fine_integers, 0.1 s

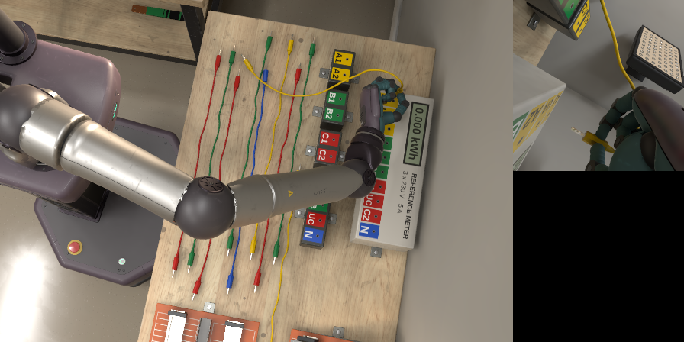R 692 316 160, 66 72 -19, -74 67 -3, 0, tips 18 37 106, 19 57 108, 6 45 62, -10 42 56, -22 42 51. Base. Camera 540 -175 1435, -7 19 -98, 96 28 -2
69231,31629,16032,-7502,16387,5720,0,1787,3718,10606,1868,5653,10850,644,4490,6219,-1034,4212,5600,-2203,4191,5086,0,0,0

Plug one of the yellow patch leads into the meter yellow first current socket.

69220,31625,13789,-7569,16342,5703,10,2150,6290,8637,2458,3021,8709,645,4492,6211,-1055,4232,5590,-2162,4192,5069,-9,-1,0
